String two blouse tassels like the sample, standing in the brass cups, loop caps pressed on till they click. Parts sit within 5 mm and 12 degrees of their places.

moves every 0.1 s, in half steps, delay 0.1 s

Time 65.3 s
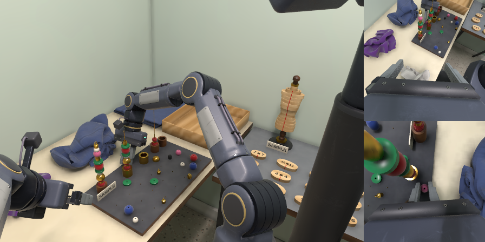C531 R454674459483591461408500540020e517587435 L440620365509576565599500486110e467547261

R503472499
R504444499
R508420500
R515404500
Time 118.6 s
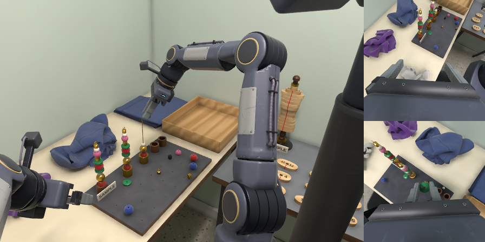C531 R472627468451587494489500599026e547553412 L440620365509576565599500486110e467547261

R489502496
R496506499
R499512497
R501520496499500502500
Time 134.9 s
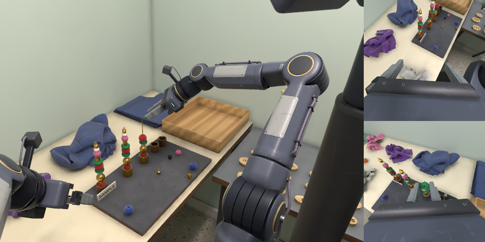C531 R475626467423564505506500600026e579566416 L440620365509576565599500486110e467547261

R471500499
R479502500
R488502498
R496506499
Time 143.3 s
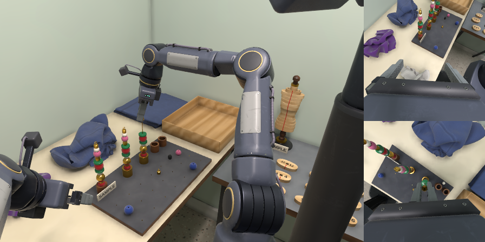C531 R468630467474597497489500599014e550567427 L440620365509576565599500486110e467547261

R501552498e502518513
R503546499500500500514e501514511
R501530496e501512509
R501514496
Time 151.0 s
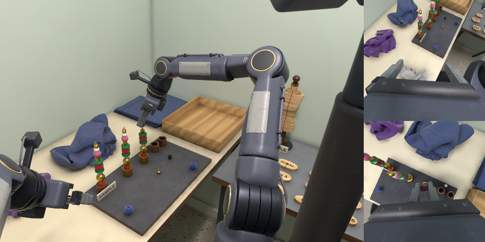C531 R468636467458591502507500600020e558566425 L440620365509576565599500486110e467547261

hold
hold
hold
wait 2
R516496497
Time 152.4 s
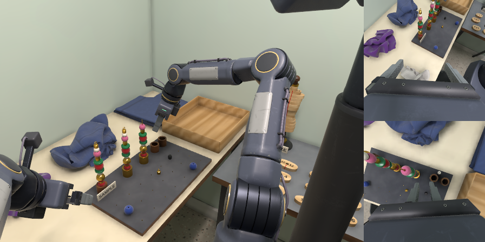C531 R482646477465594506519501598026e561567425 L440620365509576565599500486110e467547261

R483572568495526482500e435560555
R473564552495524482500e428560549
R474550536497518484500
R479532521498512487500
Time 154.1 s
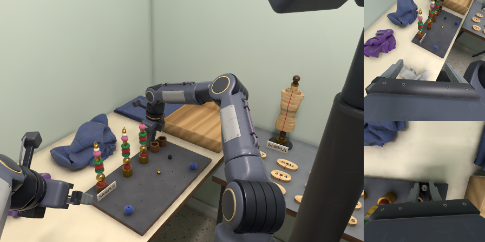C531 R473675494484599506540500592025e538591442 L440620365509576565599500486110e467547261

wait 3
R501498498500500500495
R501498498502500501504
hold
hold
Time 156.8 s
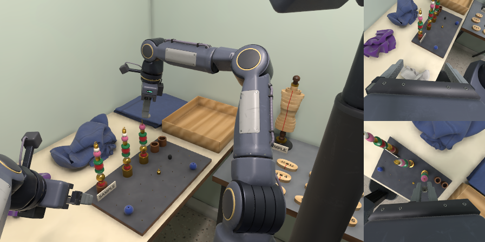C531 R472626468483599498489500599015e548565425 L440620365509576565599500486110e467547261

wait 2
R490498497
R478500495
R475500494
R482502497
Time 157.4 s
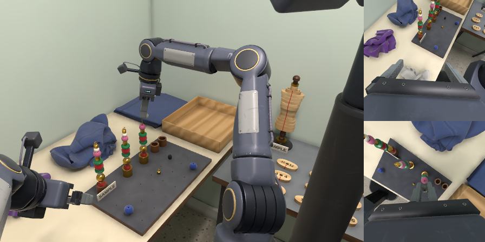C531 R469627467483598498489500599015e545566427 L440620365509576565599500486110e467547261

R492502498
R497506497
R499510497
R501514498
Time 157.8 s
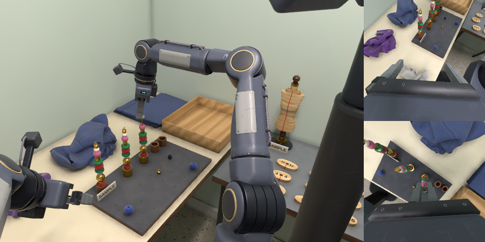C531 R467628467483599498489500599015e544567427 L440620365509576565599500486110e467547261

R501520496e503510509
R501524496500500500514
R503520499
R501512498
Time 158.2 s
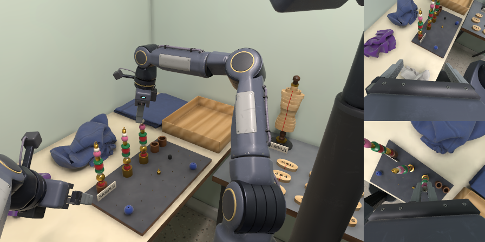C531 R467632467483599498489500599015e545569429 L440620365509576565599500486110e467547261

hold
hold
hold
hold
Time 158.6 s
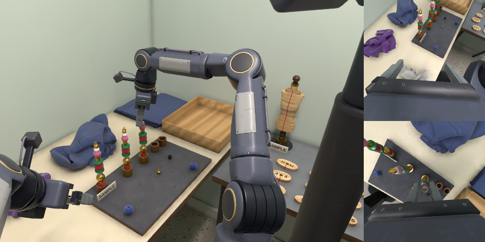C531 R467634467483599498489500599029e545569429 L440620365509576565599500486110e467547261

hold
R515496498
R531492501502500501493
R551490503
R565492501500498500500
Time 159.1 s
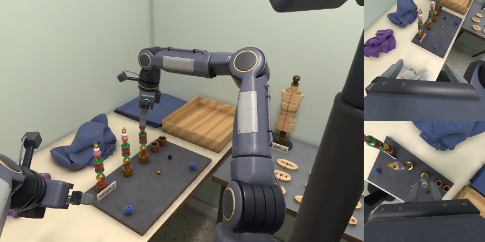C531 R471633468483598499489500599029e547568428 L440620365509576565599500486110e467547261

R563506492499492496500
R550524480500486492500e526492489
R539550468502478488500e518500497
R529568459504472487500e508504500
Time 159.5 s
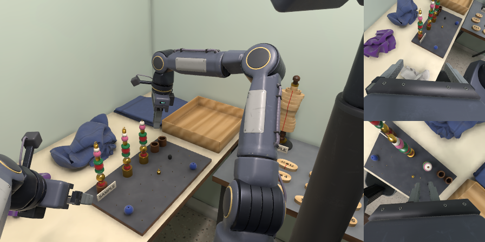C531 R484638464488599498479500598022e555564423 L440620365509576565599500486110e467547261

R526582451505468485500e500508506
R521582452504470487500e496510511
R516574461503478490500e493514515
R513564471502486492500e493516515
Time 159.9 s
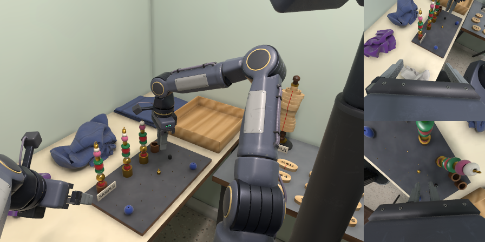C531 R488654456497600499461500592022e555565424 L440620365509576565599500486110e467547261

R510542482502492494500
R508524488
R502510492502498501500
hold
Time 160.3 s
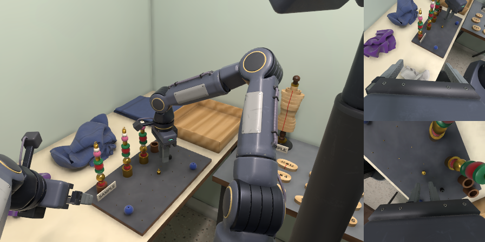C531 R490662453500600500456500590022e554567426 L440620365509576565599500486110e467548261

hold
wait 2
R495514496
R490530493
R486540490
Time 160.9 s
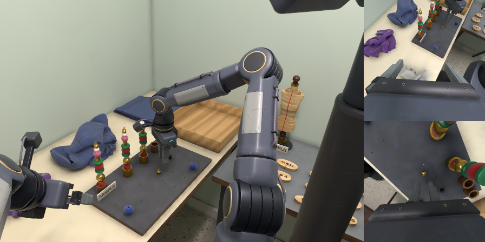C531 R489665453500600500456500590022e553569428 L440620365509576565599500486110e467548261

R486542490500500500478
R490530493
R495514496
R499504497
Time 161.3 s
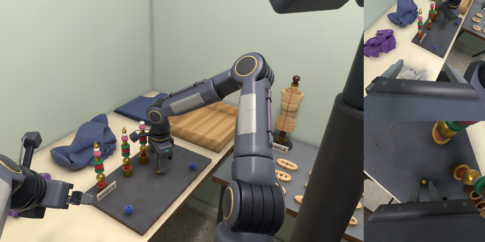C531 R486672451500600500456500590022e550572431 L440620365509576565599500486110e467548261

Re503508505
hold
hold
hold
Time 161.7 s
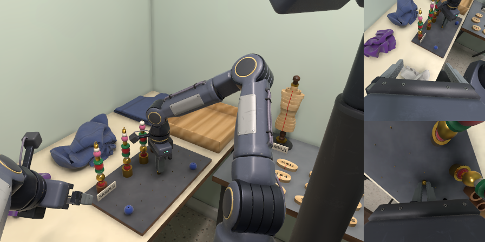C531 R486672451500600500456500590010e550573431 L440620365509576565599500486110e467548261

hold
R501490498
R503476499
R507460498
R513446500
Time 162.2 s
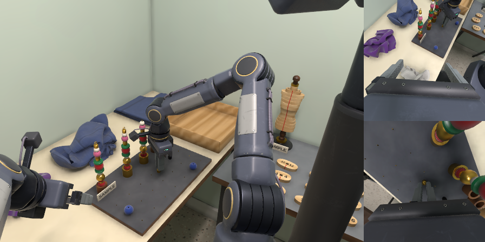C531 R486670451500600500456500590010e551572431 L440620365509576565599500486110e467548261

R512426508
R507410517e515470473
R494402525e505480483
R484408531501500498500e490492493
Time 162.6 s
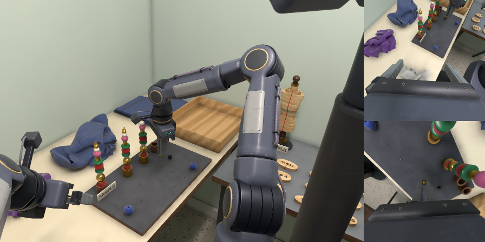C531 R488651455500600500456500590010e554564424 L440620365509576565599500486110e467547261

R472408537501500496500e476502503
R467414540e469510513
R467426540
R467436538
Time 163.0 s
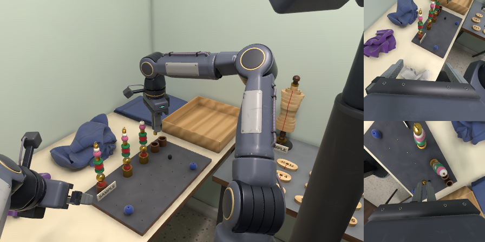C531 R482635462501600500456500590010e550564424 L440620365509576565599500486110e467548261

R472448531
R480462525499500502500
R486474517
R493486510
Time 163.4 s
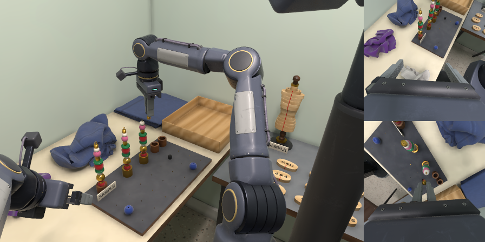C531 R476625469501600500456501590010e542568428 L440620365509576565599500486110e467547261

R497492503
hold
R501498498
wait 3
R492498493
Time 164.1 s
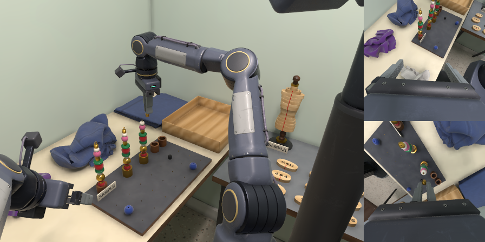C531 R475624470501600500456500590010e541568428 L440620365509576565599500486110e467547261

R481498488
R479500487
R485502489
R492504491
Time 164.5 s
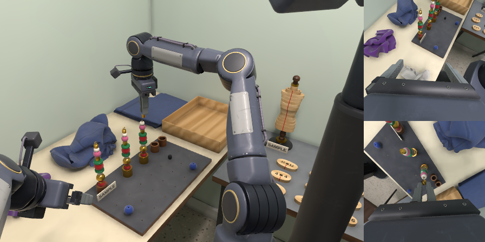C531 R471624468501600500456500590010e539569428 L440620365509576565599500486110e467547261

R495504494
R499508497
R501510498
R503510497
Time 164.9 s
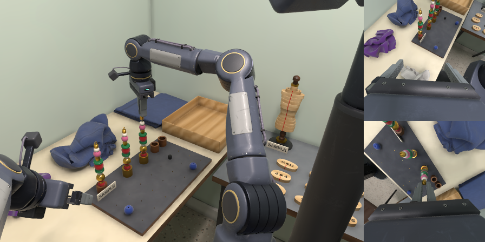C531 R471626468501600500456500590010e538569429 L440620365509576565599500486110e467547261

R501508496
hold
R501500498
hold
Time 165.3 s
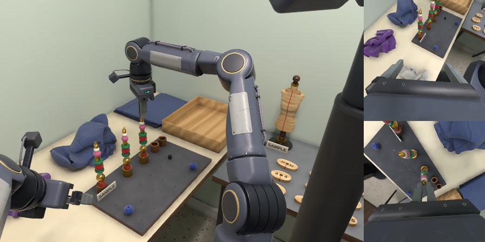C531 R471628468501600500456500590010e539570429 L440620365509576565599500486110e467547261

hold
hold
R501498498499500502513
Re505506506
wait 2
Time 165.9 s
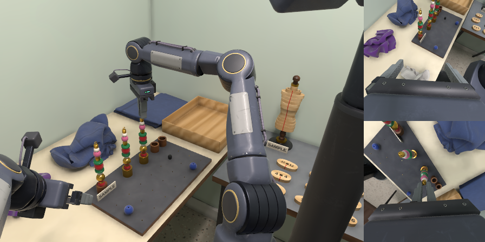C531 R471628468500600500456500590010e539570429 L440620365509576565599500486110e467547261

hold
R501498496
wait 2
R501498498502496501500
R501498498502490501500
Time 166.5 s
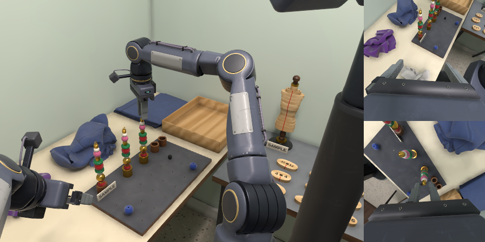C531 R471628468500600500456500590023e539570430 L440620365509576565599500486110e467547261

R501498498500480500500
R501498498500474500500
R501498498500468500500
R501498498500464500500
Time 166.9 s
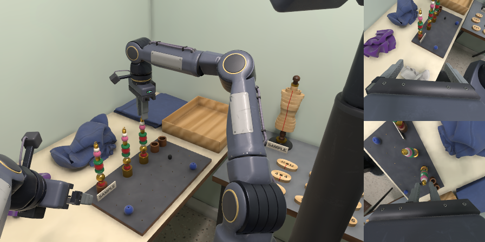C531 R471628468500600500445500583023e539570430 L440620365509576565599500486110e467547261

R501498498501464498500
R501498498501464498500e498512508
R499498497500464500500
R501498498500464500500
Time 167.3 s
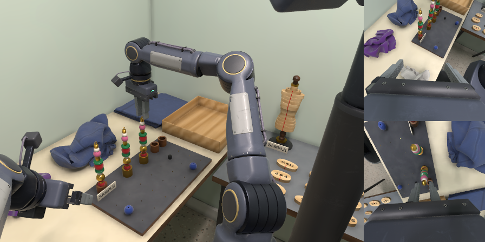C531 R470628468501600500425500566023e539572431 L440620365509576565599500486110e467547261

R501498498500464500500
R501500498500466500500
R501500498500472500500
R501498498500478500477
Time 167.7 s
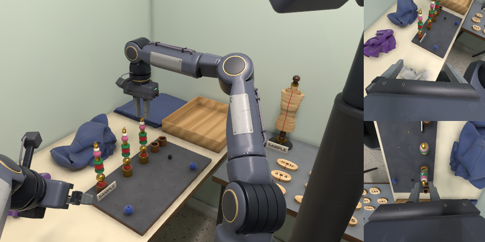C531 R470628468500600500410500544023e539573432 L440620365509576565599500486110e467547261

R501498498502484501500
R501498498502492501500
R503498499500496500500
hold
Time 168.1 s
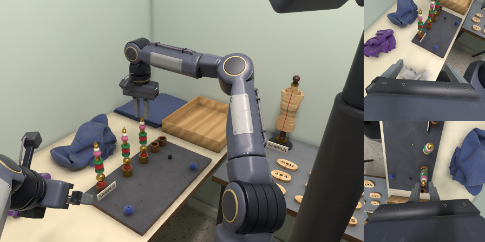C531 R470628468500600501405500533015e539573432 L440620365509576565599500486110e467547261

hold
hold
hold
hold
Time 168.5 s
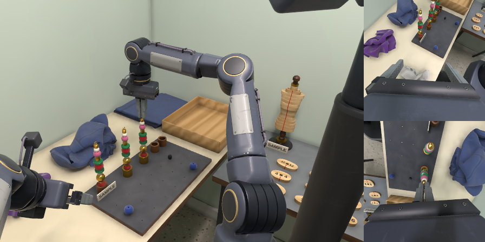C531 R470628468500600500405500532003e539573432 L440620365509576565599500486110e467547261

R501502496
R501508496
R501514498
R503522499
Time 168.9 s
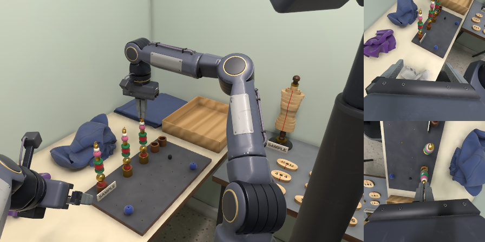C531 R470628468500600500405500532003e539573432 L440620365509576565599500486110e467547261

R503528499e505514510
R502532501
R502532501
hold
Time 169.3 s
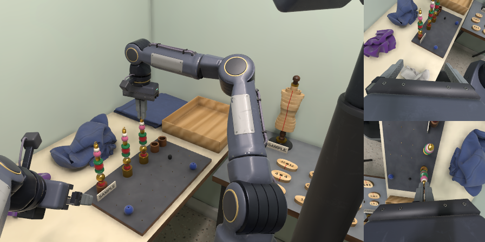C531 R470629468499600501405499532003e540574433 L440620364509576565599500486110e467547261

R504532501
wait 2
R504524501
R504514501
R504504501
